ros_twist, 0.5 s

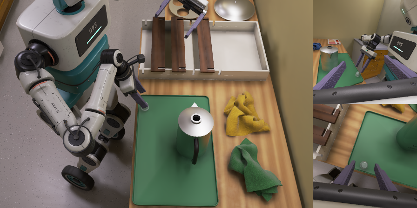R 361 -41 83, 32 21 -92, 54 -84 0, 64. L 382 187 289, -14 -97 -18, -94 7 34, 128. Camera 744 -749 1146, -24 53 -81, 91 42 0

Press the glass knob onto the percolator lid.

right_twist: {linear: {x: 0.008, y: 0.007, z: -0.053}, angular: {x: 0.00, y: 0.00, z: 0.00}}
right_gripper: {position: 0.047}
left_twist: {linear: {x: 0.000, y: 0.000, z: 0.000}, angular: {x: 0.00, y: 0.00, z: 0.00}}
left_gripper: {position: 0.128}
